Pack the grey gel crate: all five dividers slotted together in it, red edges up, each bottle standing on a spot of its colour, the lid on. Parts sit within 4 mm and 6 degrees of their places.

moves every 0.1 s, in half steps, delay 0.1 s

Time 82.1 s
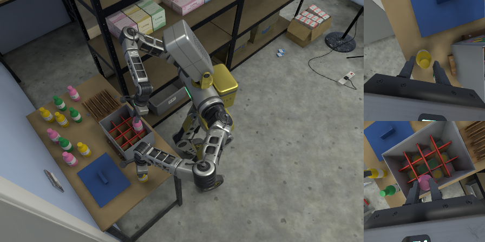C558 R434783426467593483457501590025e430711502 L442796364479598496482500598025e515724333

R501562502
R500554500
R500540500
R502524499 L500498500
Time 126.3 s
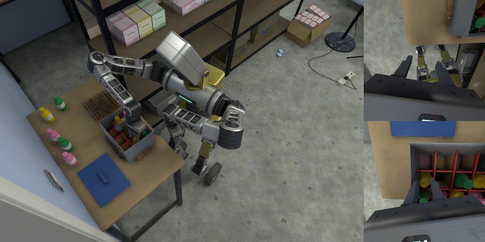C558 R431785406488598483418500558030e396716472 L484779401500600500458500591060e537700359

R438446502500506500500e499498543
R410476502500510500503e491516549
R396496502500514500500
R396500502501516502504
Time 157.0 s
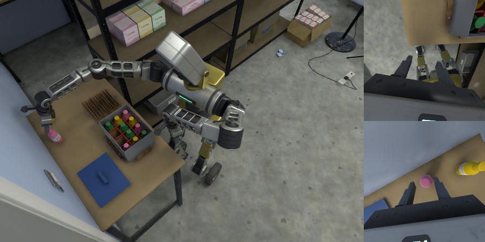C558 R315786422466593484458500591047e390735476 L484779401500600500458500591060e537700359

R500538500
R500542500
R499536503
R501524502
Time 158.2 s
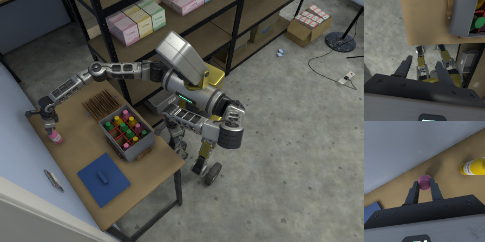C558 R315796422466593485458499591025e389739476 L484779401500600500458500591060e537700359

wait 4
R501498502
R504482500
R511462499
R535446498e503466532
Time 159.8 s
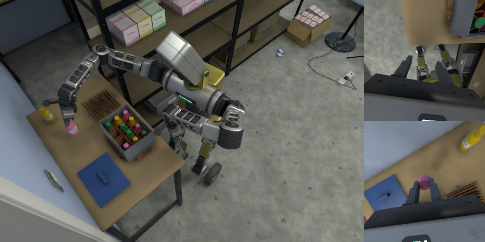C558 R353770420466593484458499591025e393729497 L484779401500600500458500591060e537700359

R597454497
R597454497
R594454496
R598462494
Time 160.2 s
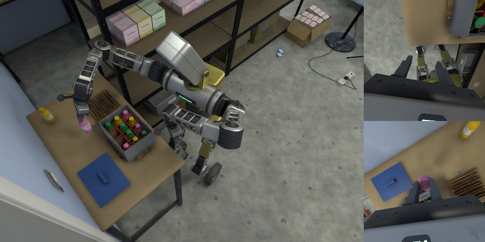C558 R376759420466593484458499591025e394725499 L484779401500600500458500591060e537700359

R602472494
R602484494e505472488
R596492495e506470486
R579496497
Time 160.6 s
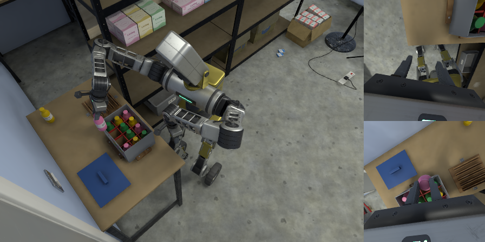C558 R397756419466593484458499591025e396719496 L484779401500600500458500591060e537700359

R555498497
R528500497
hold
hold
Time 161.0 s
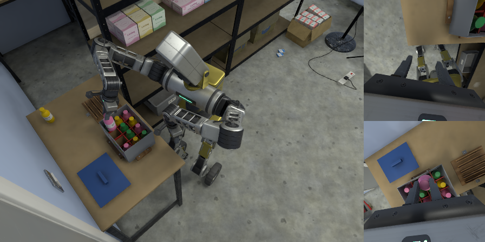C558 R403756419466593485457499591025e396717494 L484779401500600500458500591060e537700359

R500498500
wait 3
R500520500498500501500
R498544501
R499564503
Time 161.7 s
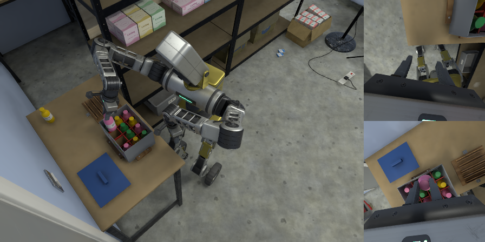C558 R403759419466593484458500591025e395719494 L484779401500600500458500591060e537700359

R501574502
R500574500e493520499
R500570500e495516498
R500568500
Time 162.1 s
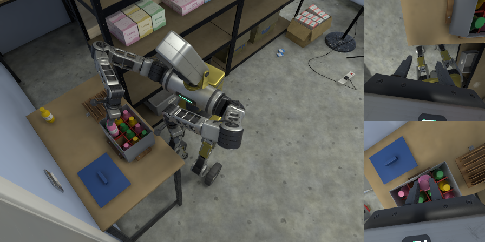C558 R402775419466593484458500591025e393724494 L484779401500600500458500591060e537700359

R501568502
R500562500
R502554499
R502540499
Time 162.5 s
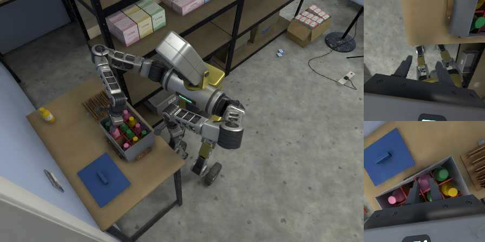C558 R402790419466593484458500591025e392729492 L484779401500600500458500591060e537700359

R501524502
R501510502
R500502500
hold
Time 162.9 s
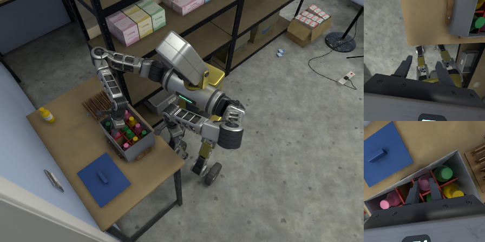C558 R402794419466593484458500591025e391730492 L484779401500600500458500591060e537700359

hold
R500498500500500500510
R500498500500500500505
hold
R500496500
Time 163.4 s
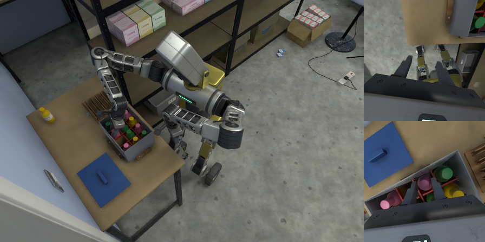C558 R402794419466593484458500591030e391730492 L484779401500600500458500591060e537700359

R498478501
R496456502
R487432504500502500500e508480521
R470422511e512480528
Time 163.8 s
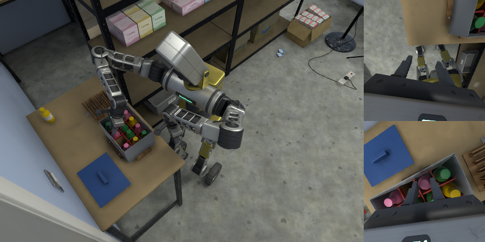C558 R401785419466593484458500591030e393727494 L484779401500600500458500591060e537700359

R440444523501506502500
R413474532500510504503
R399496535500512504500
R399504535500514504500
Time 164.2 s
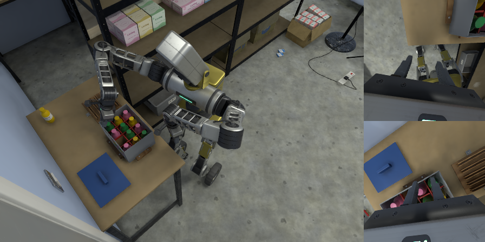C558 R387777424463592486463500593033e394731504 L484779401500600500458500591060e537700359

R400506536498514505500
R400506536499514507507
R398508537499516507500
R399508535499518507504
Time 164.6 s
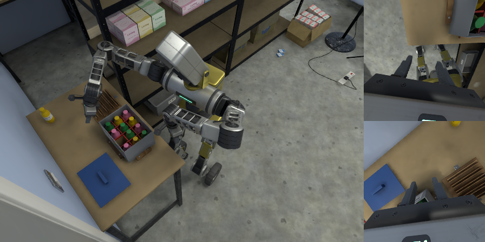C558 R362779433458590490474499597040e395736510 L484779401500600500458500591060e537700359

R399508535499518507500
R400508536499516507500e500498500
R400508536499516507500e498490492
R399506535499516507504
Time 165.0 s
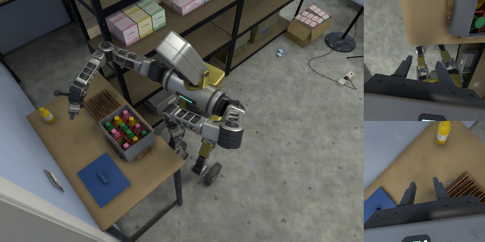C558 R339781441453588495487499599044e395736509 L484779401500600500458500591060e537700359

R399506535498516505500
R399508535498516505500
R399508535499514507500
R401506534499514507500
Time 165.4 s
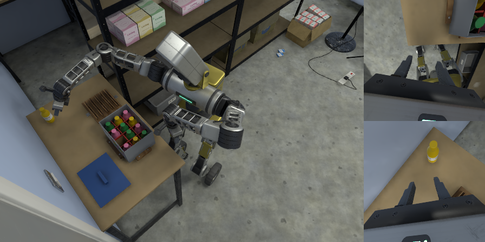C558 R320782449450587500498499600048e393735503 L484779401500600500458500591060e538700359

R402508533500512504500
R409510528500510504500
R428512520500508504500
R449512514
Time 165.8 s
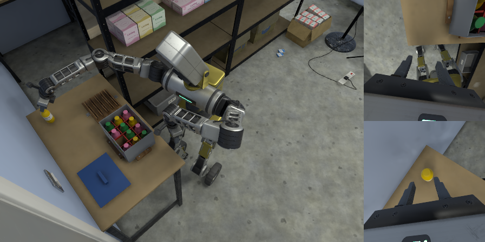C558 R299784456448585504507499600048e390736489 L484779401500600500458500591060e538700359

R473508504499502503500
hold
hold
hold
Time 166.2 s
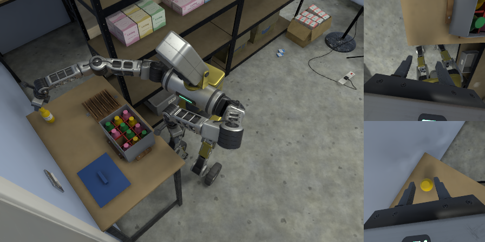C558 R295786457447585505508500600048e389737484 L484779401500600500458500591060e538700359

R500500500
hold
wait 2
R500520500
R497538499
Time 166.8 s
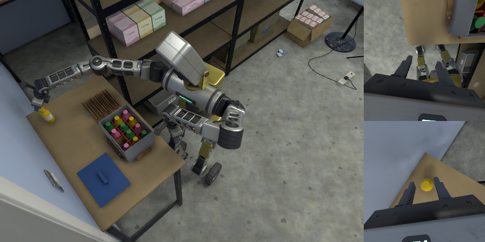C558 R295789458447585505508500600048e389738485 L484779401500600500458500591060e537700359

R497542499
R500534500
R500522500
R500512500
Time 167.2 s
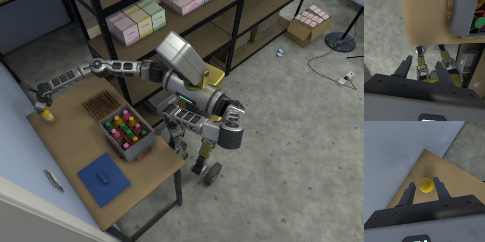C558 R294795457447585505508500600048e389741484 L484779401500600500458500591060e538700359

hold
hold
R500500500499500498473
hold
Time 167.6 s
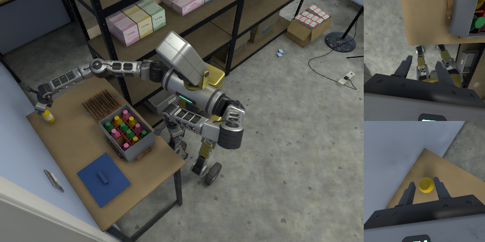C558 R294795457448585504508500600025e389741483 L484779401500600500458500591060e538700359

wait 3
R500502500500500500496
hold
hold
R502498499
R504482498
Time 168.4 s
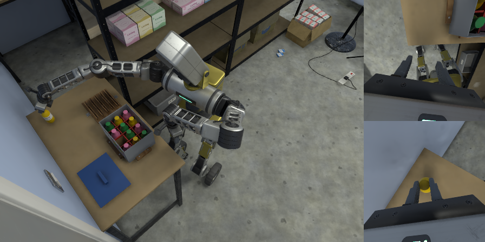C558 R295795457448585505508500600025e389741483 L484779401500600500458500591060e538700359

R512462496
R534450488
R557448476500498500500
R577452466498496501500
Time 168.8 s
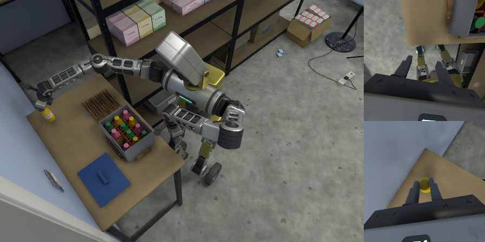C558 R304785453447585504507500600025e390736492 L484779401500600500458500591060e538700359

R589460463500494500500
R592464461500494500500
R594464460500494500500
R594464460500494500500
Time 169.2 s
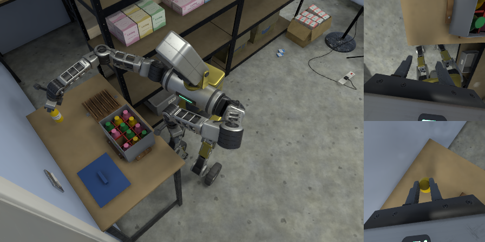C558 R324777445447585502503500600025e393735503 L484779401500600500458500591060e538700359

R592464461500494500500
R592464461499494498500
R594466460499494498500
R593464458500492500500
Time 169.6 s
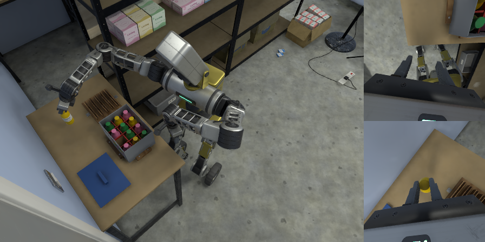C558 R342770438447585499499500600025e394734506 L484779401500600500458500591060e537700359

R593464458502492499500e500476487
R593464458501492497500e499470480
R595464457499492498500e499468471
R596466459500494500500e500464469
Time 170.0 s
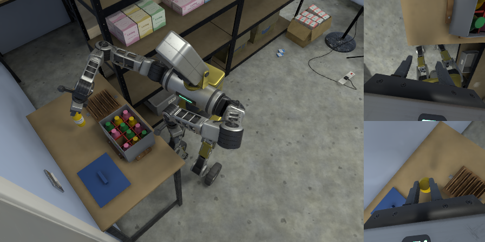C558 R365761428447585496492500600025e394728502 L484779401500600500458500591060e537700359

R594468460500494500500
R595474457500492500500
R597482456500492500500
R598490458502494499500
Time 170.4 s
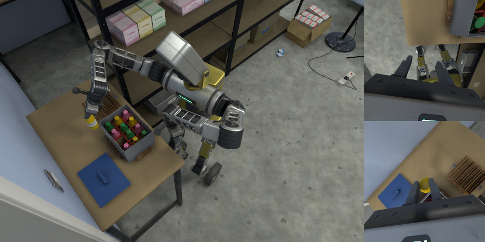C558 R386756419447584493487500599025e394720493 L484779401500600500458500591060e537700359

R598496458501494497500e510458439
R598498458499494498500e515456437
R594498460500494500500e518460433
R575498467500496500500e518468442
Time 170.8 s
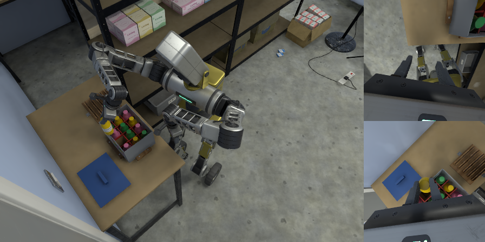C558 R404756411447585491483500599025e398711478 L484779401500600500458500591060e537700359

R553500476
R528500488
hold
hold
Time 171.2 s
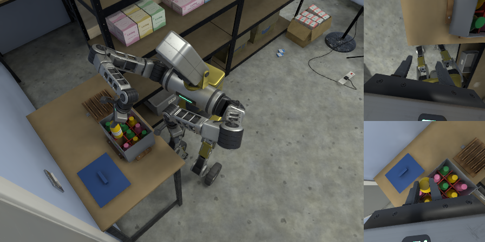C558 R412756408448585491483500599025e400708472 L484779401500600500458500591060e537700359

hold
hold
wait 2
R499520498500498500500
R499544498
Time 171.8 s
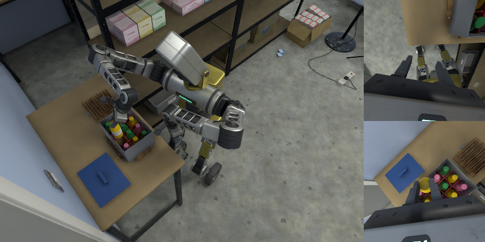C558 R411757408448585491482500598025e399709472 L484779401500600500458500591060e537700359

R500564500
R500574500
R500574500
R500570500e492522484
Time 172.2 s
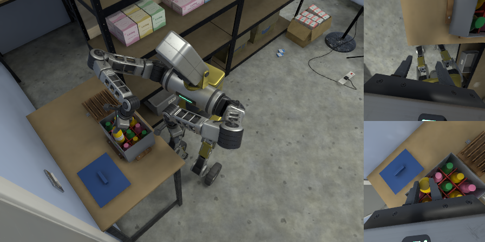C558 R411775408448585491482500598025e396715469 L484779401500600500458500591060e537700359

R501568502e496520482
R503566501
R502562499
R500554500
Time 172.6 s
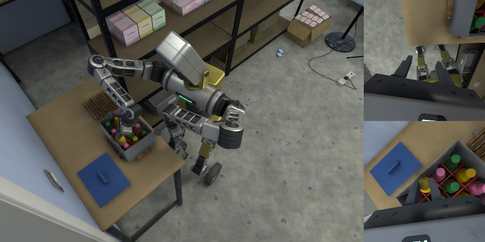C558 R411789407448585491482500598025e395720465 L484779401500600500458500591060e537700359

R501540502
R501524502
R500510500
R500502500
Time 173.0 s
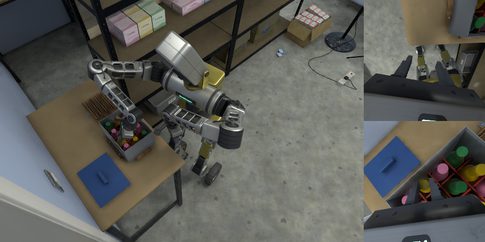C558 R411794408448585490482500598025e394724463 L484779401500600500458500591060e537700359

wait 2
R500498500500500500510
R500498500500500500505
hold
R500496500
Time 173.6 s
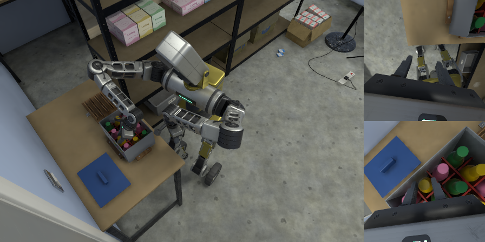C558 R411794408448585490482500598030e394723464 L484779401500600500458500591060e537700359

R500480500
R498458496
R494438487501506497500
R487428478499512494500
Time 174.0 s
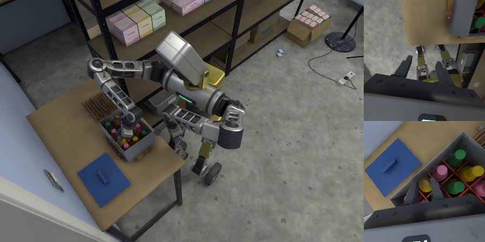C558 R411785407448585491484500599030e395720465 L484779401500600500458500591060e537700359

R481450462496520488500
R475478454495526485503e508492480
R476496452495530485500
R478502455493530486503
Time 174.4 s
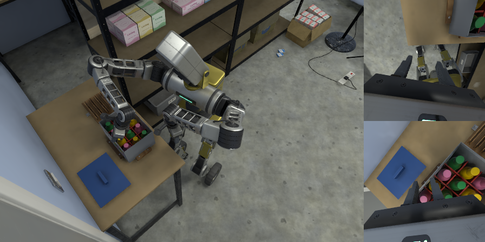C558 R406778399455589497499503600033e397718462 L484779401500600500458500591060e537700359

R480510461492530484500
R481516462492530484503
R481524462495530485500
R480532461495530485503
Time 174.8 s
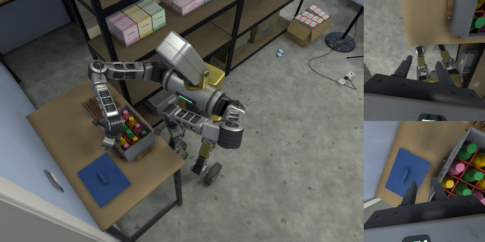C558 R402782389468595502526507596039e397722456 L484779401500600500458500591060e537700359

R482536460494530483500
R483538462492530484500
R483540462493530486500
R480542461495530485500
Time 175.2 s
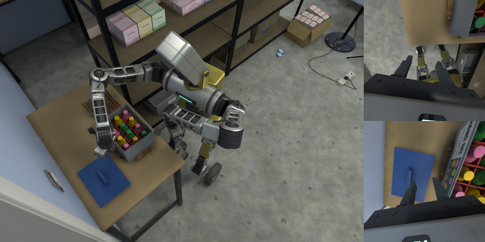C558 R398790380480598504549506587042e398728449 L484779401500600500458500591060e537700359

R480544456494530483500
R480544454492530484500
R479548453493528486500
R477550453494526487500
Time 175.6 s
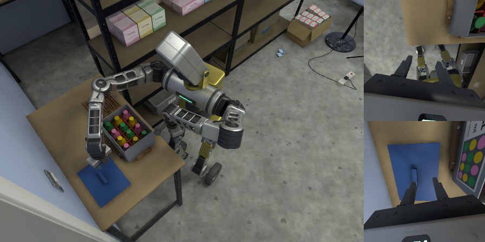C558 R393800370494600502568503573042e401737440 L484779401500600500458500591060e537700359

R480544459495520489500
R485534470496514493500
R492518484
hold
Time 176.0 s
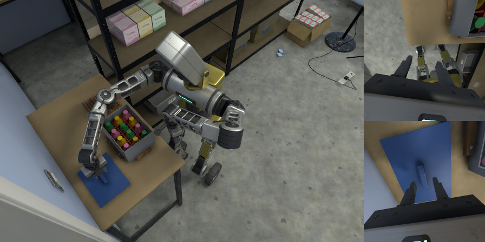C558 R390808363500600501576500565042e406743433 L484779401500600500458500591060e537700359

R499498498498500501500
hold
hold
hold
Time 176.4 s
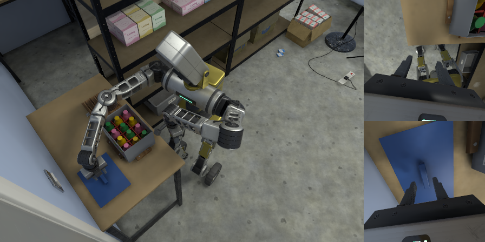C558 R390808363500600500576500565042e406743433 L484779401500600500458500591060e537700359

hold
R499522503
R499544503502500499500
R501550502
R502542499
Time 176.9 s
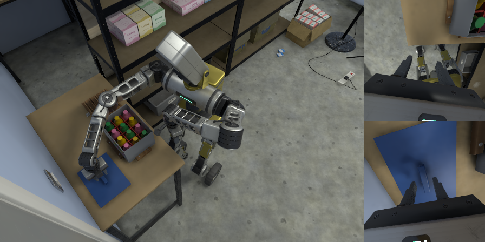C558 R390815364500600501576499565042e407747432 L484779401500600500458500591060e537700359

R500528500
R498514501
R500504500
hold
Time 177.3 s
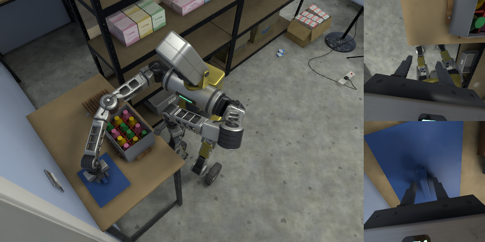C558 R390819364500600501576500565042e407749432 L484779401500600500458500591060e537700359

R502500499500500500468
R500500500
hold
hold
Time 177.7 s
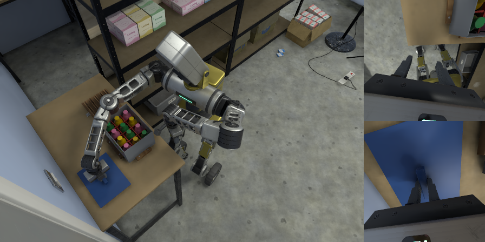C558 R390819364500600501576500565017e407749432 L484779401500600500458500591060e537700359

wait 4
R500498500
R501480502
R502456504
R506428513
R513408522
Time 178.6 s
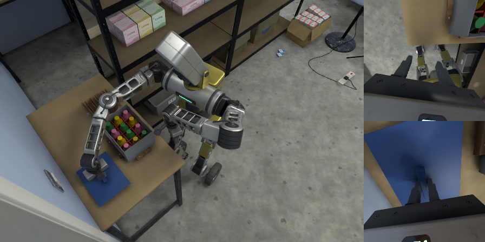C558 R391810365500600501576500565017e405744435 L484779401500600500458500591060e537700359

R515398530e477436543
R518398536e481436543
R520400541
R523408547
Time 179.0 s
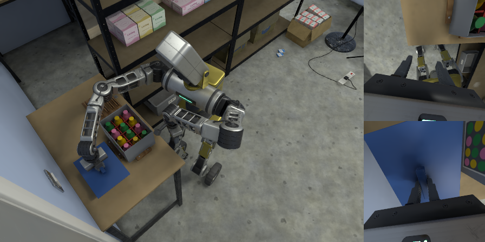C558 R394788373500600500576500565017e400731444 L484779401500600500458500591060e537700359

R532432564
R540460585
R545484596
R548496597
